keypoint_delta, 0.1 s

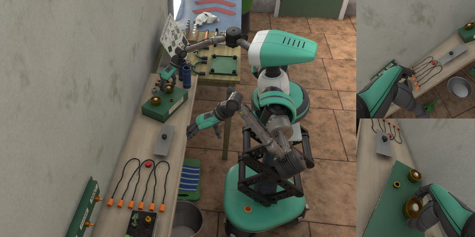R -81 1228 1660, -1 100 1, -79 0 -62, 52, tips 14 12 124, 24 79 125, 6 80 126, -9 40 58, -21 40 53. L 87 980 1005, 0 100 0, 99 0 -15, 96, tips 15 12 123, 21 -106 124, 4 -106 125, -13 -107 122, -28 -104 102. Base. Camera 1316, -1 66 75, 100 2 0

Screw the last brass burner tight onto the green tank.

R499501500500501474504501529t503523497i499489499m500488498r500501499l500501499 L500501500 B500500500
